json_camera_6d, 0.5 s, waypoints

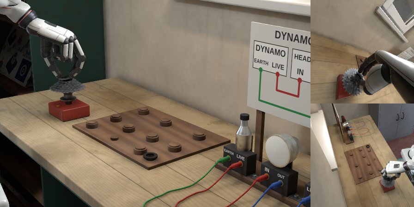R -296 -103 1696, 12 94 32, 99 -14 2, 24, tips 22 45 175, 33 90 177, 9 92 177, -15 61 79, -31 59 72. Camera 581, -1 -95 -31
{"arm": {"position": [-0.296, -0.103, 1.696], "rotation": [-0.063, -0.310, 0.949, 0.990, -0.136, 0.022], "gripper": 0.024, "thumb": [0.022, 0.045, 0.175], "index": [0.033, 0.090, 0.177], "middle": [0.009, 0.092, 0.177], "ring": [-0.015, 0.061, 0.079], "little": [-0.031, 0.059, 0.072]}}

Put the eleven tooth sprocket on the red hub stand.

{"arm": {"position": [-0.289, -0.100, 1.697], "rotation": [-0.064, -0.308, 0.949, 0.995, -0.087, 0.040], "gripper": 0.010, "thumb": [0.023, 0.055, 0.172], "index": [0.032, 0.086, 0.176], "middle": [0.009, 0.086, 0.175], "ring": [-0.015, 0.061, 0.079], "little": [-0.030, 0.059, 0.073]}}
